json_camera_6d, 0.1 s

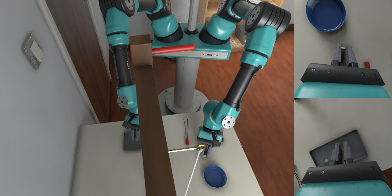R -50 174 900, -8 96 27, -97 -13 18, 9. L 252 235 867, -14 95 26, -95 -21 24, 13. Camera 1574, -6 -64 -77
{"right": {"position": [-0.050, 0.174, 0.900], "rotation": [-0.212, 0.251, -0.945, -0.974, -0.131, 0.184], "gripper": 0.009}, "left": {"position": [0.252, 0.235, 0.867], "rotation": [-0.283, 0.213, -0.935, -0.948, -0.208, 0.239], "gripper": 0.013}}

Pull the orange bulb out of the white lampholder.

{"right": {"position": [-0.050, 0.174, 0.900], "rotation": [-0.213, 0.250, -0.945, -0.974, -0.131, 0.185], "gripper": 0.000}, "left": {"position": [0.253, 0.236, 0.868], "rotation": [-0.282, 0.214, -0.935, -0.949, -0.208, 0.239], "gripper": 0.030}}
